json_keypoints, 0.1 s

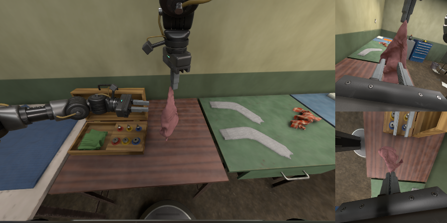R 500 -25 403, 0 0 -100, 93 38 0, 1. L 517 100 281, 3 -100 -9, -100 -3 0, 33. Base. Head 0 45. Camera 131 0 632, 71 0 -71, 0 -100 0
{"right": {"points": [499.8, -25.4, 523.3, 489.7, -29.0, 403.3, 509.5, -20.9, 403.4]}, "left": {"points": [513.4, 219.2, 292.4, 490.2, 99.0, 281.3, 543.2, 100.5, 281.4]}, "base": [0.0, 0.0, 0.000], "head": [0.000, 0.784]}

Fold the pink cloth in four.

{"right": {"points": [499.7, -25.2, 523.4, 492.1, -30.9, 403.3, 507.9, -18.6, 403.4]}, "left": {"points": [524.6, 210.0, 241.6, 505.5, 89.1, 230.6, 558.5, 92.3, 230.7]}, "base": [0.1, 0.0, 0.000], "head": [0.002, 0.785]}
